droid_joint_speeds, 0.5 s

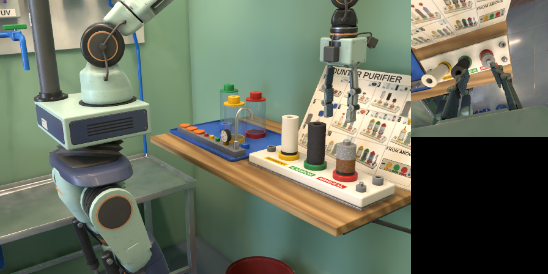R joints 21 46 -30 76 24 64 -54, 491 -376 204, 0 -1 -100, 0 -100 1, 58. Torso joints 428. Base. Camera -385 -1095 479, 52 80 -29, 83 -56 -3

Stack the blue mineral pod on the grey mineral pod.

[-0.49, -0.35, -0.10, 0.35, -0.10, 0.01, 0.33, 0.54, 0.002, 0.000, 0.000, 0.000]
